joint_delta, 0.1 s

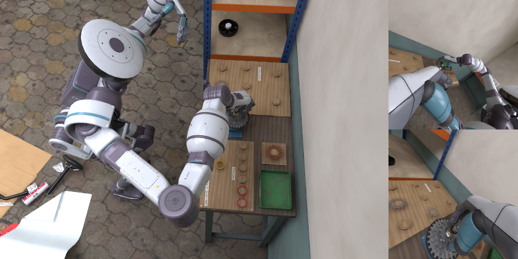R joints 139 39 -92 125 71 -68 59, 640 31 954, 0 1 -100, 84 54 0, 44, tips 22 26 153, 34 88 155, 9 92 155. L joints 35 54 59 141 141 -88 73, 296 269 1151, -40 -86 -32, -92 35 20, 119, tips 21 14 152, 30 -130 154, 6 -130 154. Torso joints 278. Base. Camera 604 -827 2341, -9 47 -88, 99 14 -2

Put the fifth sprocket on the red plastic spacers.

R498502501498501503492485t501516497i499493499m500492498 Lt500500500i500500500m500500500 B500500500
